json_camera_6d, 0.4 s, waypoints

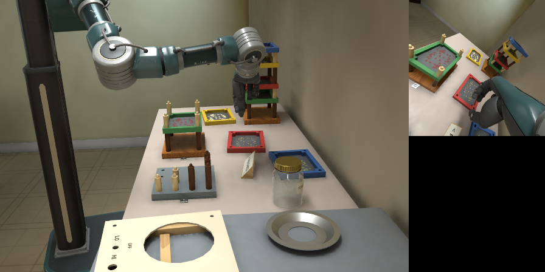R 103 -74 1157, 5 93 36, 1 -36 93, 24, tips 15 28 124, 24 66 126, 6 66 125, -10 40 66, -21 39 60. Base. Camera 469, -4 -94 -33
{"arm": {"position": [0.103, -0.074, 1.157], "rotation": [-0.999, 0.038, 0.028, 0.012, -0.361, 0.932], "gripper": 0.024, "thumb": [0.015, 0.028, 0.124], "index": [0.024, 0.066, 0.126], "middle": [0.006, 0.066, 0.125], "ring": [-0.010, 0.040, 0.066], "little": [-0.021, 0.039, 0.060]}, "base": [0.000, 0.000, 0.000]}

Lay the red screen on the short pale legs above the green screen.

{"arm": {"position": [0.125, -0.012, 1.227], "rotation": [-0.995, 0.007, 0.100, 0.087, -0.443, 0.892], "gripper": 0.024, "thumb": [0.015, 0.028, 0.124], "index": [0.024, 0.066, 0.126], "middle": [0.006, 0.066, 0.125], "ring": [-0.010, 0.040, 0.066], "little": [-0.021, 0.039, 0.060]}, "base": [0.000, 0.000, 0.000]}
